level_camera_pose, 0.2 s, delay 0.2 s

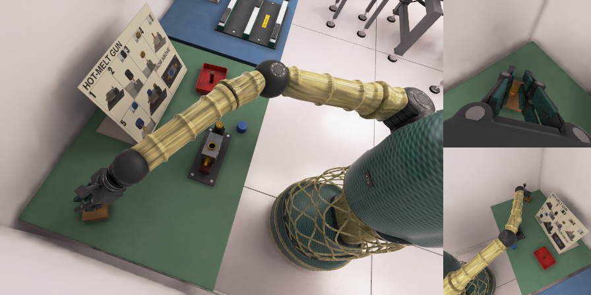R -307 739 180, -66 72 -22, -31 1 95, 18. Camera 825, 10 88 46, 99 -12 0
R423685295434572478469501595018

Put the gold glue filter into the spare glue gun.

R424679295434572478469500595000
